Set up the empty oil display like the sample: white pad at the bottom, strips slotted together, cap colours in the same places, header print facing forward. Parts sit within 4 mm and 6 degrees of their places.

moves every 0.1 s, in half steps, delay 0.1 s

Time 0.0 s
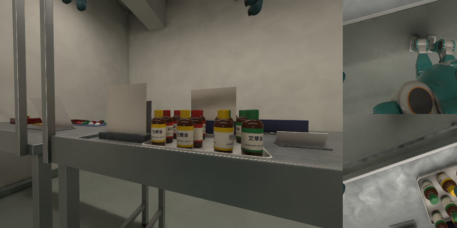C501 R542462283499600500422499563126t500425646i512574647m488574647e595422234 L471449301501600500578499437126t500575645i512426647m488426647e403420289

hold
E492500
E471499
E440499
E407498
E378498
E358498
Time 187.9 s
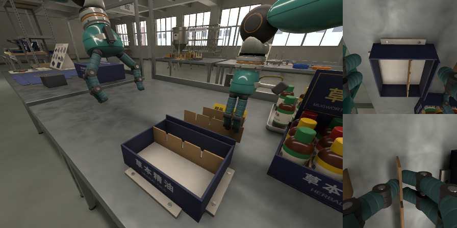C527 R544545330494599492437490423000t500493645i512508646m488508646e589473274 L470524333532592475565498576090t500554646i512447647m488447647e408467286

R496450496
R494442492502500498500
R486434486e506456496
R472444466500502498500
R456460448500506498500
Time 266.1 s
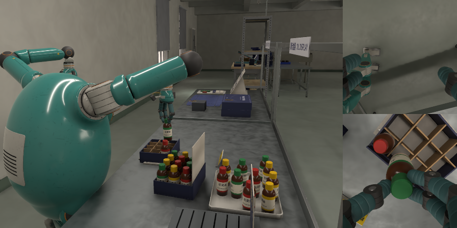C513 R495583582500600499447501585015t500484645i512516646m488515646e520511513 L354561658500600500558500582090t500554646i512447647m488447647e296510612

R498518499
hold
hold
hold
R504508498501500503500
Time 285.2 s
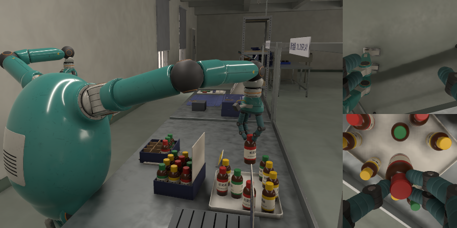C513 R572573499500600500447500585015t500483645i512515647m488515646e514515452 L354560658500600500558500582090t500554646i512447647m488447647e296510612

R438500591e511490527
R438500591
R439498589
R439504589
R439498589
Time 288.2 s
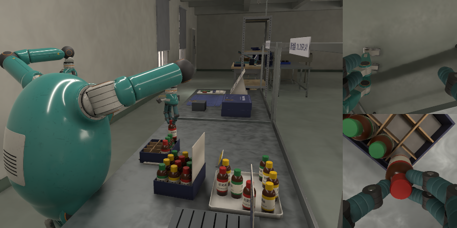C513 R501588605500600500447500585015t500483645i512515647m488515646e513519533 L354560658500600500558500582090t500554646i512447647m488447647e296510612

R503520499503500507500e505508496
R501524498
R500532500
R498542499
R500546500
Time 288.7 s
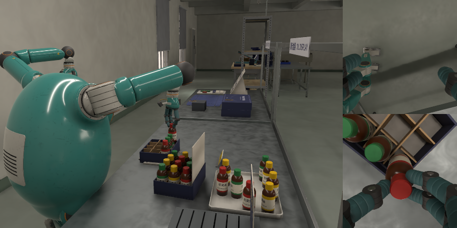C513 R501594605496600501447497585015t500483645i512515647m488515646e514521532 L354560658500600500558500582090t500554646i512447647m488447647e296510612

R500546500
R500536500
hold
R500502500t500508497i500493498m500494498
Rt500499500i500499500m500499500
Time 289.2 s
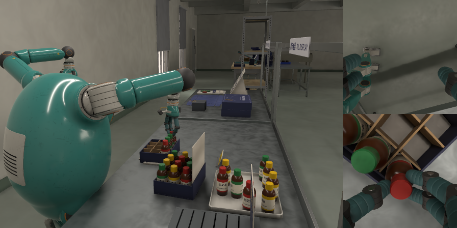C513 R501603605497600501447497585015t500483645i512515647m488515646e514527533 L354560658500600500558500582090t500554646i512447647m488447647e296510612

Rt500498500i500501500m500501500
Rt500498500i500503500m500503500
Rt500497500i500504500m500504500
Rt500494500i500509500m500508500
R500500500m500507500
hold
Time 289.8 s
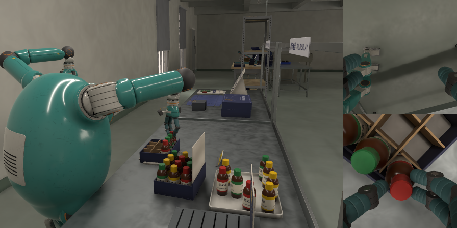C513 R501604605497600501447497585027t500477645i512521647m488521646e514527533 L354561658500600500558500582090t500554646i512447647m488447647e296510612

Ri500502499
hold
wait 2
R500478500
R501458498
R507446493e502466487
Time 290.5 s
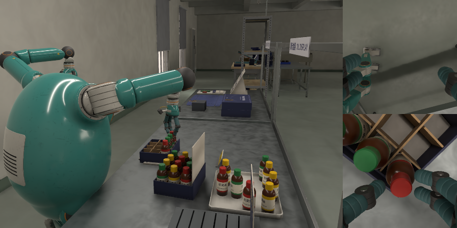C513 R501601605497600501447497585033t500474645i512525646m488525646e514526533 L354561658500600500558500582090t500554646i512447647m488447647e296510612

R515452479
R536470452
R554490428
R565498416
R565498411498500499500e529488415
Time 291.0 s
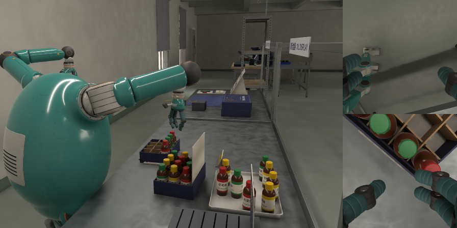C513 R510593593497600501447497585033t500474645i512525646m488525646e519520522 L354561658500600500558500582090t500554646i512447647m488447647e296510612

R564500413e522488415
R563498415e519492416
R564500413e514496415
R564502413e509498419
R566496414
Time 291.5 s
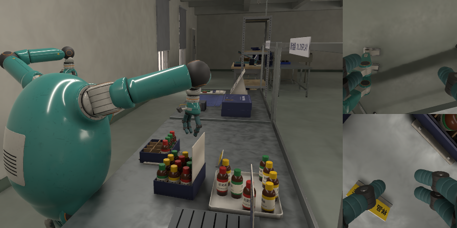C513 R527593570497600501447498585033t500474645i512525646m488525646e525518499 L354561658500600500558500582090t500554646i512447647m488447647e296510612

R563500412498500499500
R564500413
R564500413
R566500414498500499500
R565498416e488496443
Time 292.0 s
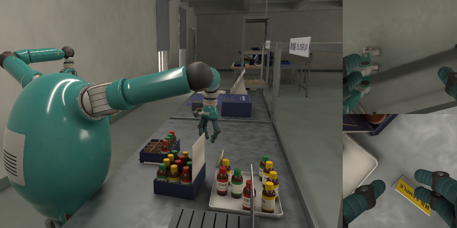C513 R544592546498600501447498585033t500474645i512525646m488525646e524518478 L354560658500600500558500582090t500554646i512447647m488447647e296510612

R564498413e486494447
R564498413e485494451
R564500413498500499500
R563500415
R564500413
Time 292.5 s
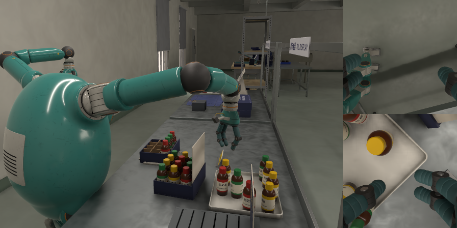C513 R561592523499600500447499585033t500474645i512525646m488525646e520517464 L354561658500600500558500582090t500554646i512447647m488447647e296510612

R564500413
R564498413
R563498415498500499500
R564500413
R563500415
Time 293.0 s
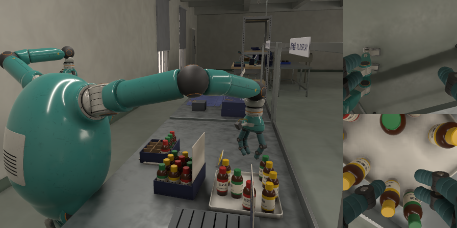C513 R578592499499600500447499585033t500474645i512525646m488525646e518519457 L354560658500600500558500582090t500554646i512447647m488447647e296510612

R559502421
R551508433
R532526457
R512538482e505508511
R502528497
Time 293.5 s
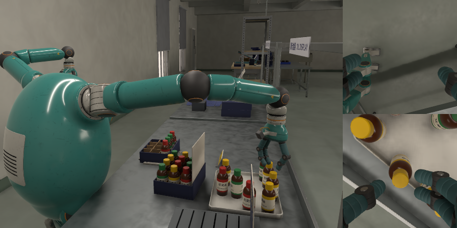C513 R590595482499600500447499585033t500474645i512525646m488525646e520523460 L354560658500600500558500582090t500554646i512447647m488447647e296510612

R502508501499500497500
R500500500
hold
hold
R507504505
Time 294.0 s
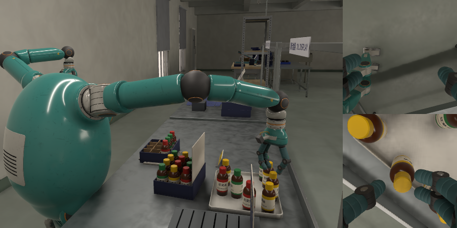C513 R590598482500600500447500585033t500474645i512525646m488525646e521523460 L354560658500600500558500582090t500554646i512447647m488447647e296510612

R512508511
R509518508
R503524502
R500526500
R500524500
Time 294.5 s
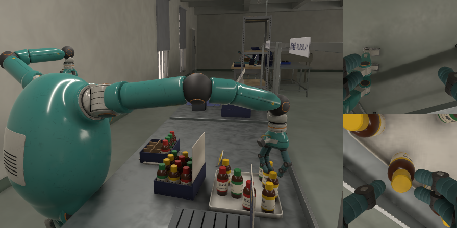C513 R592602483500600500447500585033t500474645i512525646m488525646e522526463 L354560658500600500558500582090t500554646i512447647m488447647e296510612

R500514500
R500506500
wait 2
Rt500503500i500497500m500497500
Rt500504500i500496500m500496500
Rm500496500
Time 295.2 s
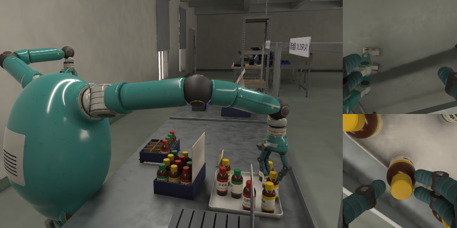C513 R592604483500600500447500585031t500476645i512524646m488523646e522527463 L354560658500600500558500582090t500554646i512447647m488447647e296510612

Rt500504500i500496500m500496500
Rt500504500i500496500m500496500
Rm500496500
Rt500504500i500496500m500496500
Rm500496500
Rt500499500i500496500m500501500
Rt500503499i500498499m500498499
Rt500510496i500494498m500493497
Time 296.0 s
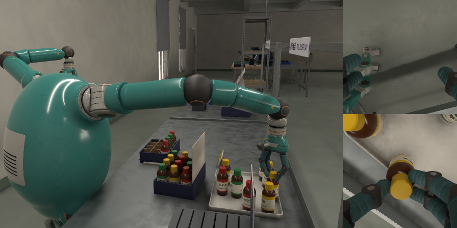C513 R592604483500600500447500585019t500481645i512517646m488517647e522527463 L354560658500600500558500582090t500554646i512447647m488447647e296510612

Rt500515494i500491496m500489496
R500496500t500511496i500493498m500492498
R500476500i500492497m500492497
R502452501
R502432501
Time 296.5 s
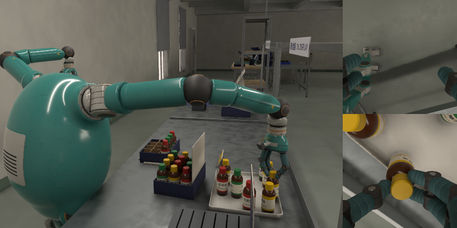C513 R592603483500600500447500585016t500483645i512517646m488516646e522526463 L354560658500600500558500582090t500554646i512447647m488447647e296510612

R500422500t500511496m500491497
R498408503t500513495i500490497m500490497
R493400507t500514494i500489496m500489496
R475404522t500515494i500488496m500488496
R452418538
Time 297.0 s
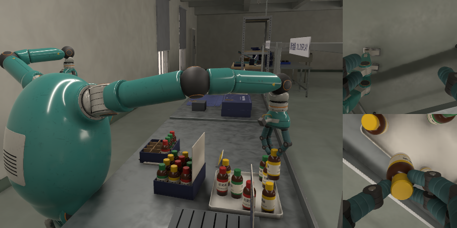C513 R591581484500600500447500585016t500484645i512516646m488516646e520520461 L354560658500600500558500582090t500554646i512447647m488447647e296510612

R435436552
R425454560
R420462564
R420462564
R420462564
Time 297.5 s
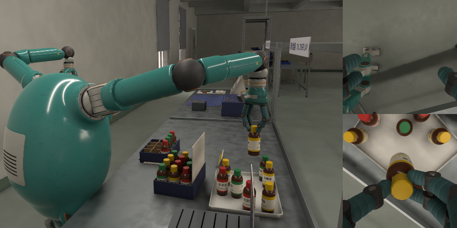C513 R574564498500600500447501585015t500484645i512516646m488516646e515514453 L354560658500600500558500582090t500554646i512447647m488447647e296510612

R419462566e493486500
R419464566e495482507
R419462566502500501500
R420464564
R420466564
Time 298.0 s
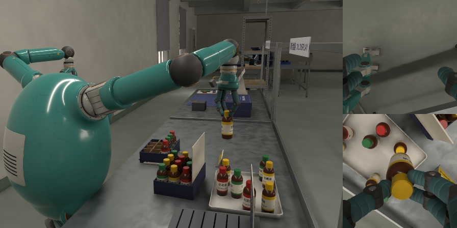C513 R553554515500600500447500585015t500484645i512516646m488516646e514510453 L354560658500600500558500582090t500554646i512447647m488447647e296510612

R417476564
R415486568
R415500568
R416512566
R417524564e510484546
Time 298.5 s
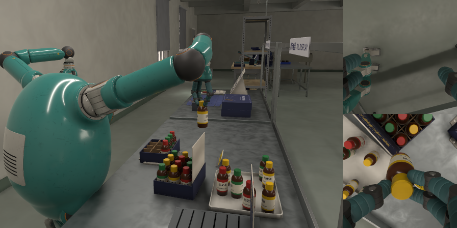C513 R530549533500600499447501585015t500484645i512516646m488516646e516507462 L354560658500600500558500582090t500554646i512447647m488447647e296510612

R418534563502500501500
R420538564
R421540562
R421540562
R420538564
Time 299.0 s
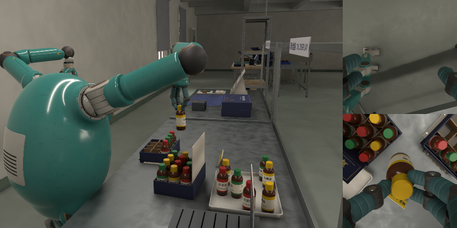C513 R509558550500600499447501585015t500484645i512516646m488516646e520505477 L354560658500600500558500582090t500554646i512447647m488447647e296510612

R418538563e500494585
R419540561e495494589
R422544561e492500589
R428554555502500501500e491512588
R451564539e495522564
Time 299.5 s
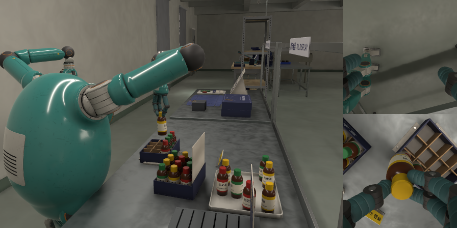C513 R488570567500600499447501585015t500484645i512516646m488516646e520504501 L354561658500600500558500582090t500554646i512447647m488447647e296510612

R475578519e501530542
R491572506
R497554501
R500530500
R500508500
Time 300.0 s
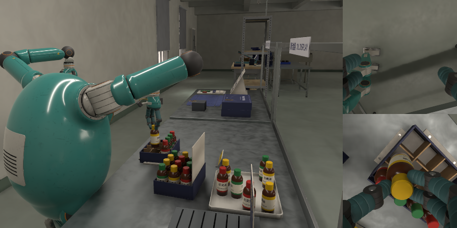C513 R480587573500600500447500585015t500484645i512516646m488516646e520511513 L354560658500600500558500582090t500554646i512447647m488447647e296510612

hold
hold
R504506498502500501500
R505514496502500504500
R505518496502500504500
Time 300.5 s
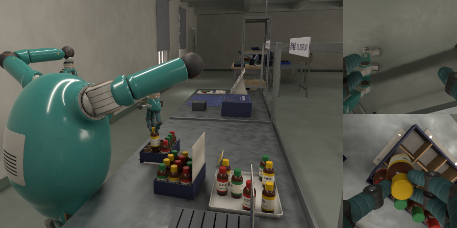C513 R481589573500600500447499585015t500484645i512516646m488516646e520512512 L354560658500600500558500582090t500554646i512447647m488447647e296510612

R505518496503500502500i500487495
R504524498
R500528500
R499534502
R500540500
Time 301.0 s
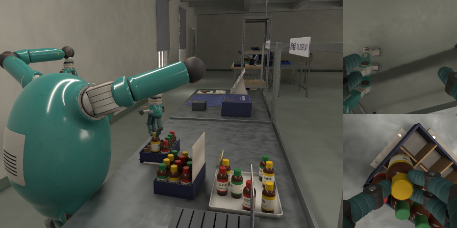C513 R481596572498600502447497585015t500484645i512516646m488516646e521516511 L354560658500600500558500582090t500554646i512447647m488447647e296510612

R500542500
R500536500
R500520500
R500506500t500511496i500490496m500491497
Rt500504499i500497499m500497499
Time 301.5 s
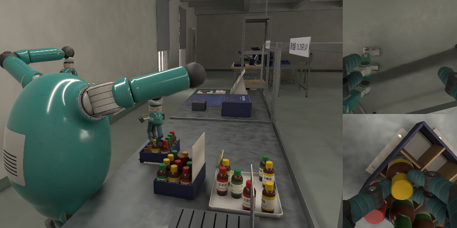C513 R482604573498600502447497585015t500484645i512516646m488516646e522521513 L354560658500600500558500582090t500554646i512447647m488447647e296510612

Rt500499500i500501500m500501500
Rt500498500i500502500m500502500
Rt500497500i500503500m500503500
Rt500496500i500504500m500504500
Rt500494500i500506500m500507500
Ri500504500m500505500
R500500500
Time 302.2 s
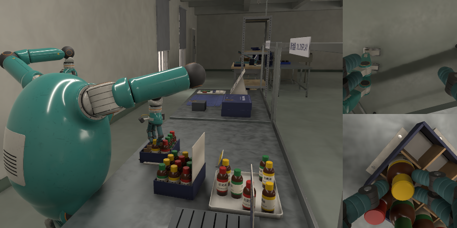C513 R482604572498600502447497585028t500477645i512523646m488522646e522521513 L354560658500600500558500582090t500554646i512447647m488447647e296510612

Rt500498500
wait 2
R500478500
R501456498e497470491
R507442493e497462479
R516444480e502468462
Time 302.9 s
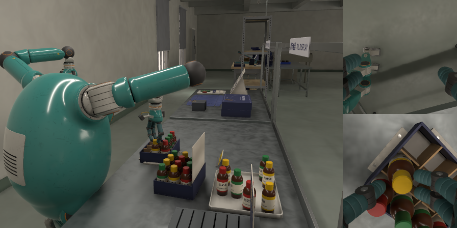C513 R482600572498600502447497585032t500475645i512524646m488524646e522518512 L354560658500600500558500582090t500554646i512447647m488447647e296510612

R536448454e506474431
R554458432e510480400
R564464420498500499500e506484388
R565464419
R567462420
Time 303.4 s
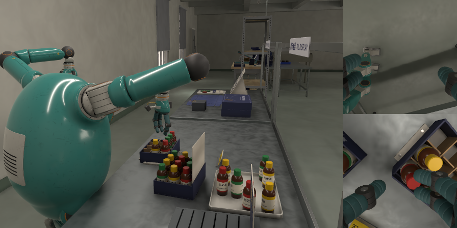C513 R492587559498600502447497585032t500475645i512524646m488524646e523511492 L354560658500600500558500582090t500554646i512447647m488447647e296510612

R567464420
R565464419497500501500
R565464419
R567464420498500499500
R567466420
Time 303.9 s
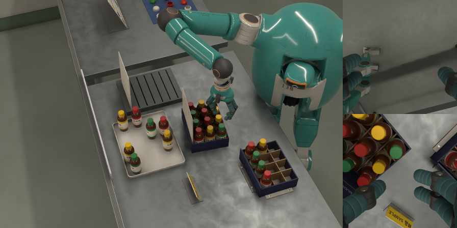C549 R528851558503600500589497454032t500475645i512524646m488524646e483785618 L724835533500600500492500400090t500554646i512447647m488447647e750784603

R402470536502500504500
R400476537
R398486536
R396496537
R399510538
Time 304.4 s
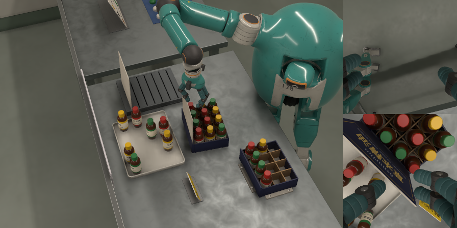C549 R501844569502600500589498454032t500475645i512524646m488524646e482787641 L724835533500600500492500400090t500554646i512447647m488447647e750784603

R400522537501500502500e506512546
R402534536e504514538
R406540535
R406544535501500502500
R406548535
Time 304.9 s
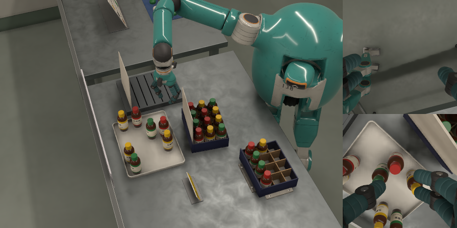C549 R475851579502600500589498454032t500475645i512524646m488524646e483790653 L724835533500600500492500400090t500554646i512447647m488447647e750784603

R406548535
R409546536
R416546532
R427546527502500504500
R457546516
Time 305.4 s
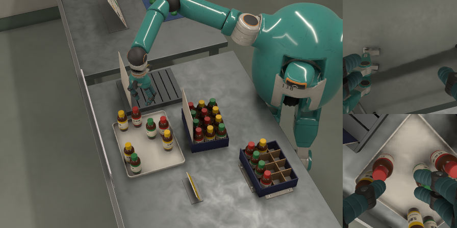C549 R450863588501600500589499454032t500475645i512524646m488524646e483790653 L724835533500600500492500400090t500554646i512447647m488447647e750784603

R484544508
R496528502
R500510500
hold
hold
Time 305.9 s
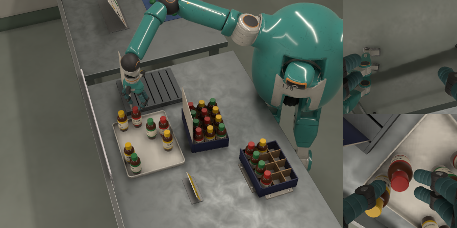C549 R444872590500600500589500454032t500475645i512524646m488524646e482790650 L724835533500600500492500400090t500554646i512447647m488447647e750784603

hold
hold
R502500499
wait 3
R495504494
R489510490
R490518492
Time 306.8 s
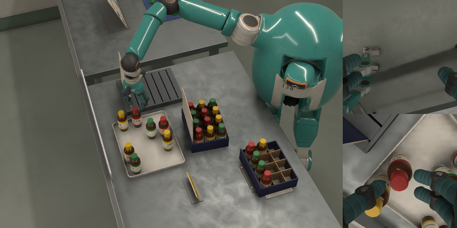C549 R444873590500600500589500454032t500475645i512524646m488524646e482790649 L724835533500600500492500400090t500554646i512447647m488447647e750784603

R497524497
R500526500
R501524502
R500516500
hold
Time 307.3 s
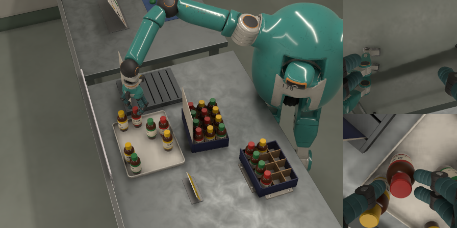C549 R443879589500600501589501454032t500475645i512524646m488524646e481791646 L724835533500600500492500400090t500554646i512447647m488447647e750784603

hold
Rt500503500i500497500m500496500
Ri500496500
Rt500504500i500496500m500495500
Rt500504500i500496500m500495500
Ri500496500m500496500
